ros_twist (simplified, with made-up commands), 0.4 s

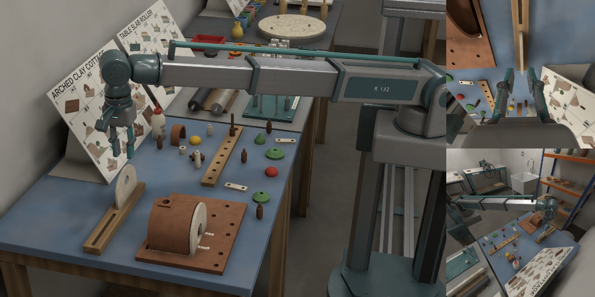R 507 -739 163, 0 0 -100, 0 -100 0, 25. Base. Camera 1691 -149 942, -83 -23 -51, -27 96 0

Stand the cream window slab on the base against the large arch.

twist: {linear: {x: -0.001, y: -0.002, z: -0.011}, angular: {x: 0.00, y: 0.00, z: 0.00}}
gripper: {position: 0.025}
cmd_vel: {linear: {x: 0.000, y: 0.000}, angular: {z: 0.000}}
